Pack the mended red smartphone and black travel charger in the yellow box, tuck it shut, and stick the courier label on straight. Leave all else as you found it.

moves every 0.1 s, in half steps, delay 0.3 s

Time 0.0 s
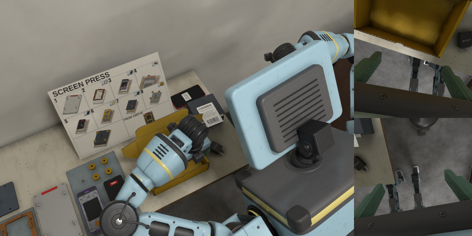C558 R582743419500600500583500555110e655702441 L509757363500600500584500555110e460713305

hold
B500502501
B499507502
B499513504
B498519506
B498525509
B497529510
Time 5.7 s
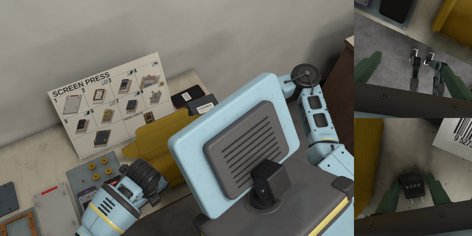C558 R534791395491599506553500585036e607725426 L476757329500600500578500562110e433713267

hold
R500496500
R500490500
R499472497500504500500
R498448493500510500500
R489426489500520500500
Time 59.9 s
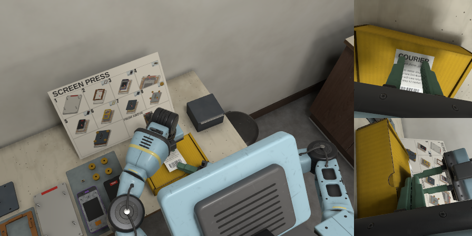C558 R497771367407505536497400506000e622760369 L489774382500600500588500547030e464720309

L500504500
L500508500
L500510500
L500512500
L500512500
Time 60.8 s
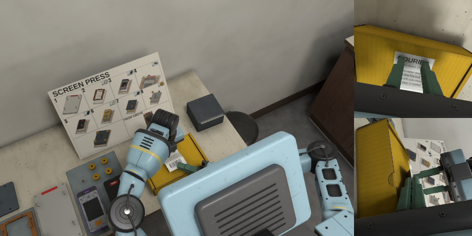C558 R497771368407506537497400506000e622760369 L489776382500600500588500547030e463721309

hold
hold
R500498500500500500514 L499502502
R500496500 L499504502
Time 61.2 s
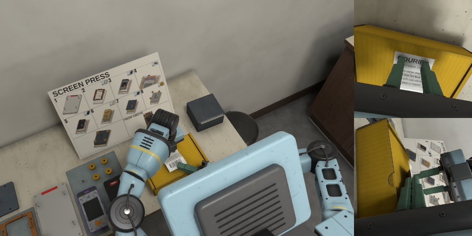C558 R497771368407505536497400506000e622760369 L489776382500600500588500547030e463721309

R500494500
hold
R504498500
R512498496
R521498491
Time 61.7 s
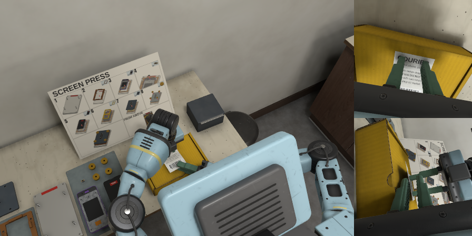C558 R497770367407505537497400506014e622759369 L489776382500600500588500547030e464721310

R528498487 L500500500
R533496481 L501494496
R535492475 L505486491
R536488467 L515486472
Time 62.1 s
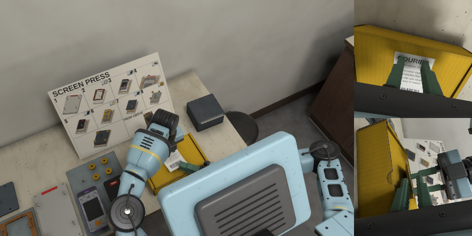C558 R501770366407505537497400506014e626759369 L489776382500600500588500547030e464721310

R534486462e523492496 L526494454
R535484460e520490497 L519508462
R532484461 L509518482
R523490473 L503518497
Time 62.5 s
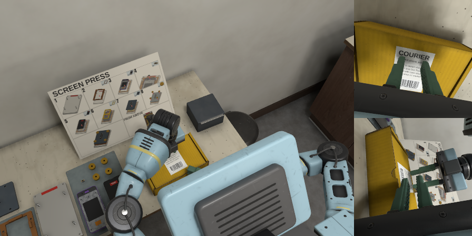C558 R509768360407505537497400506014e632758367 L491774378500600500588500547030e459718307

R515492482 L500510500
R508496490
L500504500
L501498498
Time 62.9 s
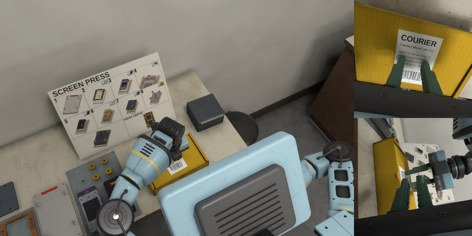C558 R515765353407505537497400506014e635758366 L493776374500600500588500547030e457719306

L505492491
L514490473
L523494457e479482483
L519506467
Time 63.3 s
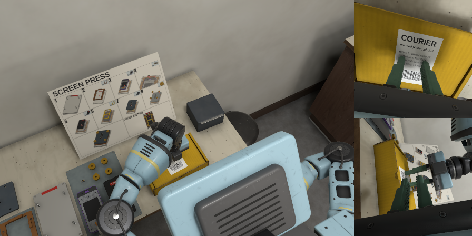C558 R515765352407505537497400506014e635758366 L493776374500600500588500547030e457719306

L508516484
L503516497
L500508500
hold
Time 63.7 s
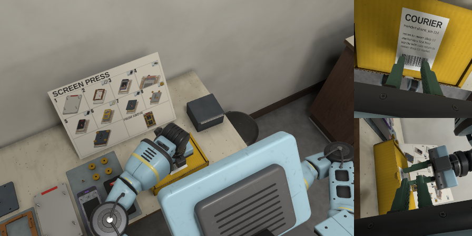C558 R515765352407505536497400506014e635758366 L497776367500600501588500547030e453717303

L500508500498500499500
hold
hold
L500500500
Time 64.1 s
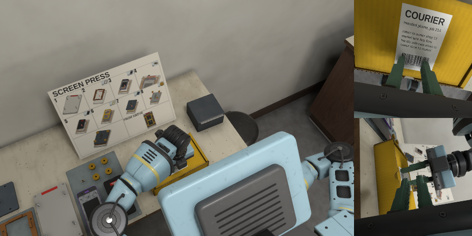C558 R515765352407505537497400506014e635758366 L497777367500600500588500548030e453717304

L500492500
L499476497
L497460492
L492450482
L485444471
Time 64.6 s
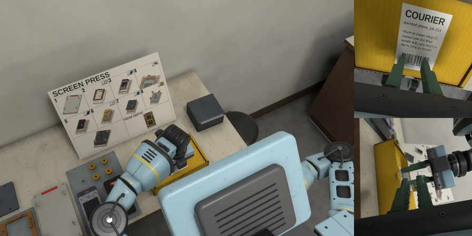C558 R515765352407505537497400506014e635758366 L497775367500600500588500547030e453716303

L479440460e472464468
L475438452e467462462
L475446452e467470462
L480456458e474474467
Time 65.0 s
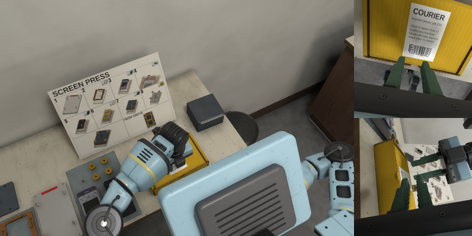C558 R515765352407505536497400506014e635758366 L495764362500600500588500548030e449710298

L485470471e480484473
L490480481
L495490492
hold
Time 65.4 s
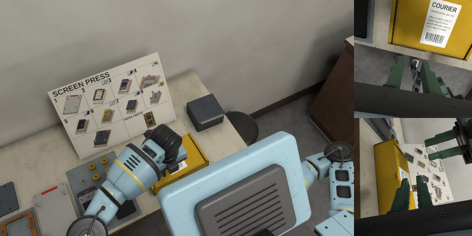C558 R515765352407505536497400506014e635758366 L490753353500600500588500548030e443705291

hold
hold
hold
hold
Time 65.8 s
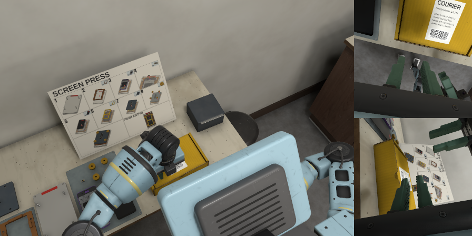C558 R515765352407505537497400506014e635758366 L489751351500600500588500548030e442704290

hold
hold
hold
hold
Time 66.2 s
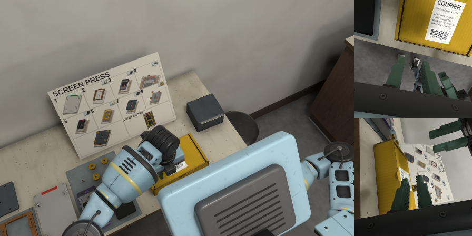C558 R515765352407505537497400506014e635758366 L489751351500600500588500548030e442704290

hold
hold
hold
hold
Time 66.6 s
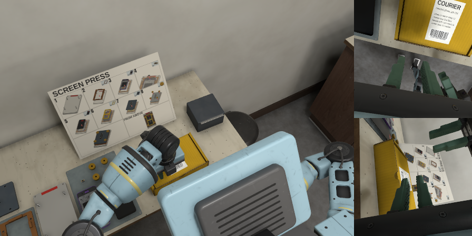C558 R515765352407505537497400506014e635758366 L489751351500600500588500548030e442704290

done
